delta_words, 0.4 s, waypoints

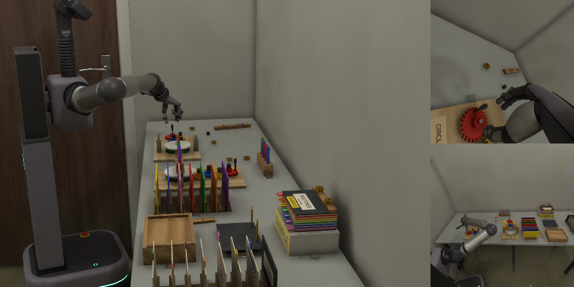R -188 559 2097, 0 100 0, 77 0 64, 39, tips 13 13 104, 20 65 106, 5 65 105, -8 34 54. Base. Camera 655, 0 30 95, 100 1 0

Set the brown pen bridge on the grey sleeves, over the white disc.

R up 6 tipaway 0 open 1t500500500i500500500m501500500r500500502 B500500500
